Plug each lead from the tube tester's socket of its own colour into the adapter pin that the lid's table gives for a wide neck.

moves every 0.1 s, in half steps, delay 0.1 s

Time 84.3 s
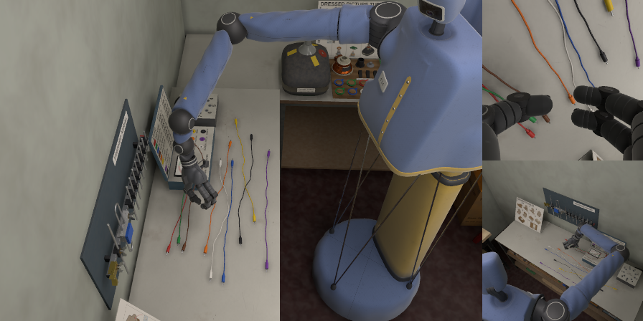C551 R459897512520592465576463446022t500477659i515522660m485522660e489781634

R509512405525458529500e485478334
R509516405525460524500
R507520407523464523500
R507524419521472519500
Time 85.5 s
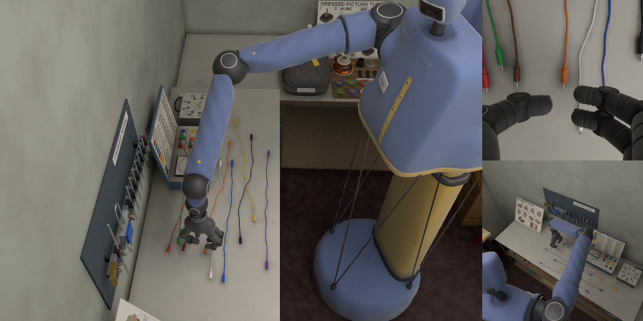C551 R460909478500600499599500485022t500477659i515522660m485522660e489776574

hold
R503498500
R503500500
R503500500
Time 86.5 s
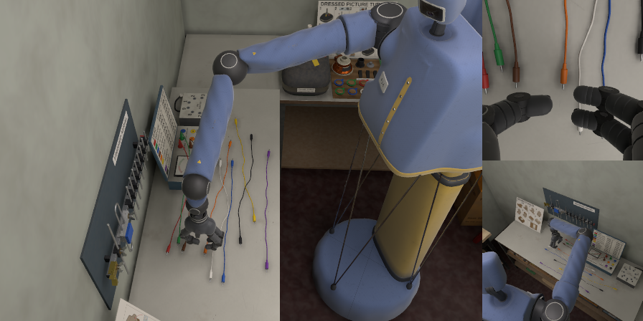C551 R460909479500600499599500485022t500477659i515522660m485522660e489777574

R507532524
R507540524
R507542520
R506540513
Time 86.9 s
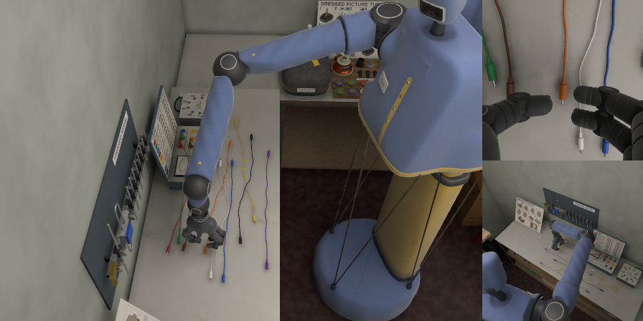C551 R461916484500600500599500485022t500477659i515522660m485522660e489781578

R503534508e505522489
R502526503
R504518499
R504508499
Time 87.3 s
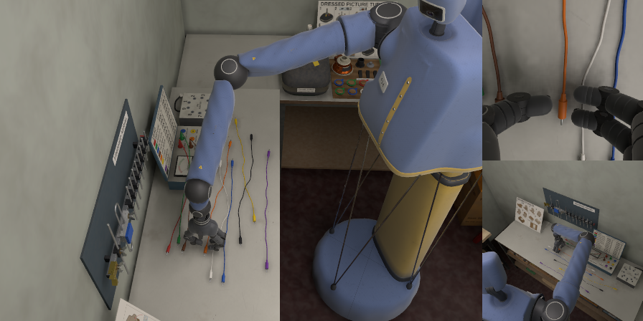C551 R461924486500600500599500485022t500477659i515522660m485522660e490785578

hold
hold
hold
hold
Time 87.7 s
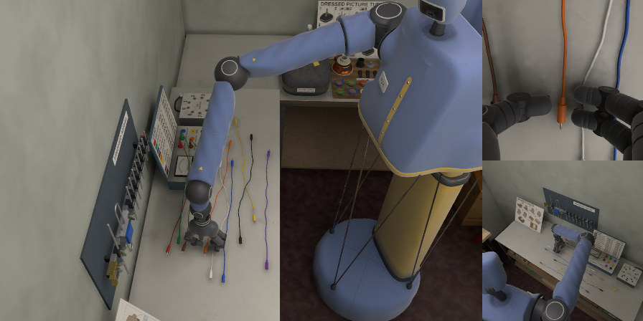C551 R461926486500600500599500485022t500477659i515522660m485522660e490786578

hold
R503498498
R505500497
R503504498
R502504499
R503504500
R503504500
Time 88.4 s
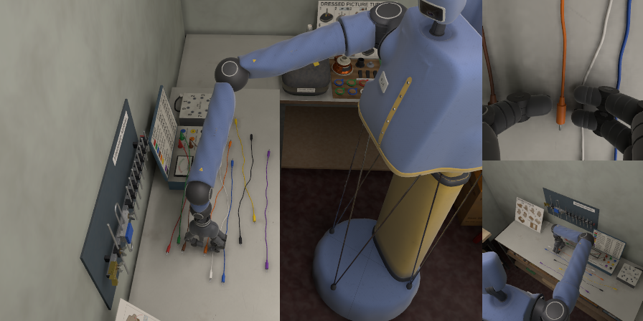C551 R462927486500600500599500485022t500477659i515522660m485522660e490787577

R502504499
R502504499
R502496499
R502496499
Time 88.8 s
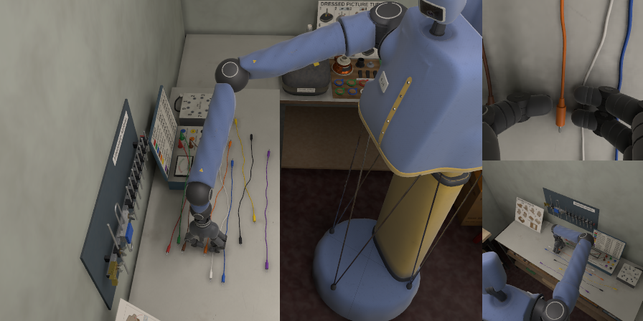C551 R462928486500600500599500485022t500477659i515522659m485522660e490788577

hold
hold
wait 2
R502500499
R502504499t500504500i500496500m500496500
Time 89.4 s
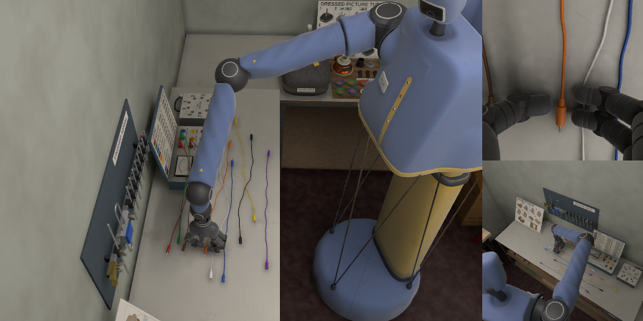C551 R462927486500600500599500485022t500477659i515522660m485522660e490787577

Rt500505500i500495500m500495500
hold
Rt500504500i500502501m500495500
Rt500503500i500503501m500495500
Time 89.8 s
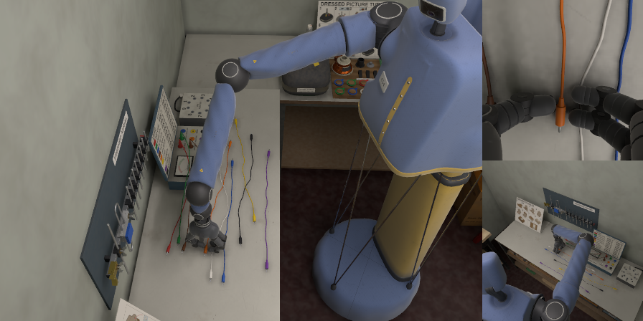C551 R462928486500600500599500485015t500481659i515518659m485518660e491788577

Rt500503500
Rt500503500m500495500
Rt500504500m500495500
Rt500499500i500501501m500499500
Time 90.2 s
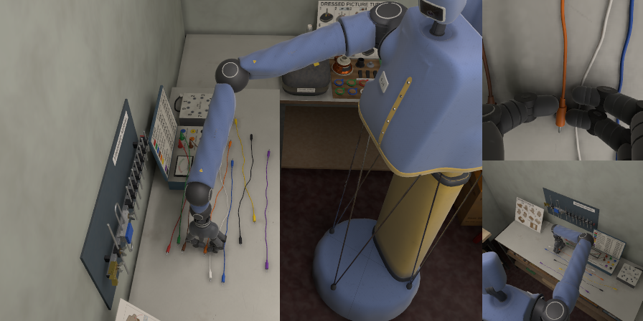C551 R461928486501600500599499485010t500484659i515520659m485514660e491788577

Rt500502498i500498500m500498499
hold
hold
R503500500m500498499
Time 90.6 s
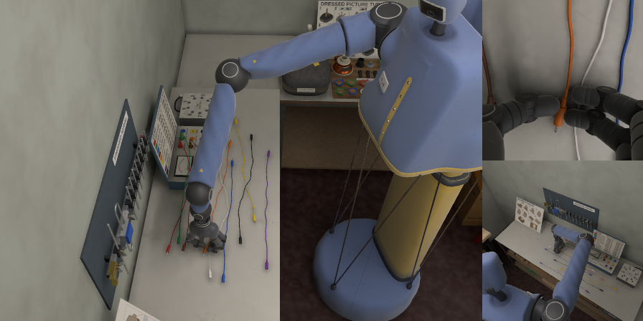C551 R462928486500600500599500485008t500485658i515519659m485513660e491788577

R503496500
R502490499t500502499i500499500m500498499
R502480499i500499500m500497499
R502474499t500503499i500498500
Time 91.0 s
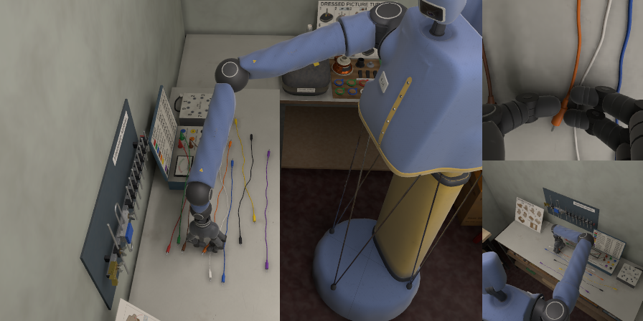C551 R462927486500600500599500485006t500486657i515518659m485512659e490787577

R503470500m500496499
R504472499t500504498i500497499
R503482498t500505498m500495498
R502492499i500497499
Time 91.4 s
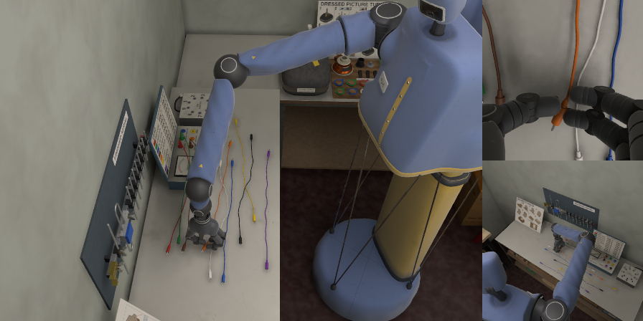C551 R462922486500600500599500485005t500487658i515516659m485512660e489784579

Rt500506497i500497499m500494498
Ri500497499
R503498500i500497499
R503500500
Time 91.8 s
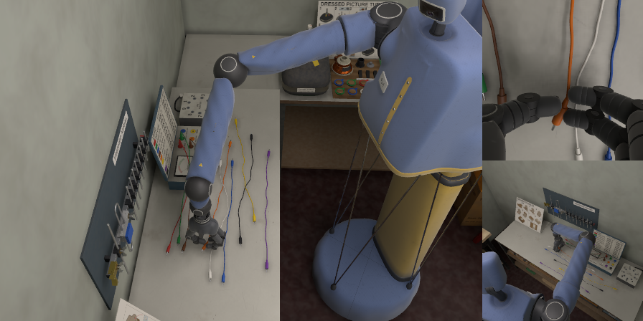C551 R462921486500600500599500485004t500487658i515515658m485512660e489784579

R503506500t500506497i500497499
R502512499
R502516499
R503516498
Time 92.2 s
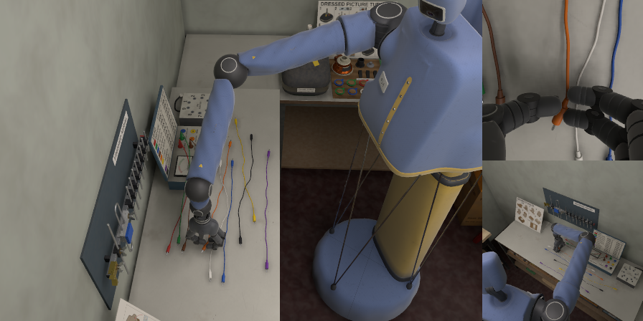C551 R462923486500600500599500485003t500487658i515514659m485512660e490785578

R503514498
R503508498i500497499m500493497
R502502499t500502498i500499500m500497498
Rt500495500i500504501m500504499
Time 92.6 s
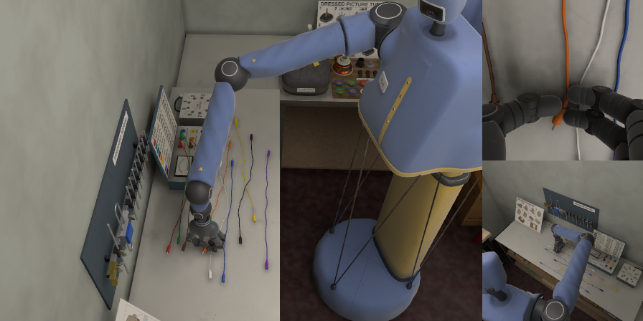C551 R462926486500600500599500485003t500487658i515514659m485512660e490787577

Rt500490500i500507501m500509500
Rt500490500i500507501m500510500
hold
Rt500498500
